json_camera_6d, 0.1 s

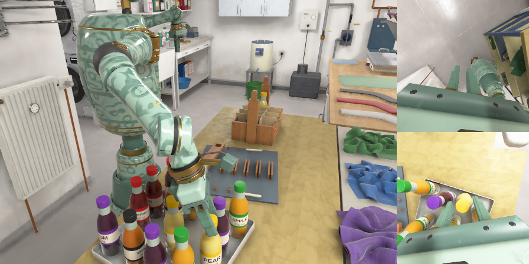R 27 185 595, 36 86 37, -6 42 -91, 46. L -131 -513 1775, 2 91 42, 42 37 -83, 16. Base. Camera 1440, -2 -91 -42
{"right": {"position": [0.027, 0.185, 0.595], "rotation": [0.932, -0.304, -0.196, -0.056, 0.416, -0.908], "gripper": 0.046}, "left": {"position": [-0.131, -0.513, 1.775], "rotation": [0.908, -0.192, 0.372, 0.418, 0.375, -0.827], "gripper": 0.016}, "base": [0.000, 0.000, 0.000]}

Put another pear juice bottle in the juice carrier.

{"right": {"position": [0.027, 0.189, 0.597], "rotation": [0.933, -0.303, -0.196, -0.056, 0.414, -0.909], "gripper": 0.046}, "left": {"position": [-0.131, -0.513, 1.776], "rotation": [0.908, -0.193, 0.372, 0.419, 0.373, -0.828], "gripper": 0.016}, "base": [0.000, 0.000, 0.000]}
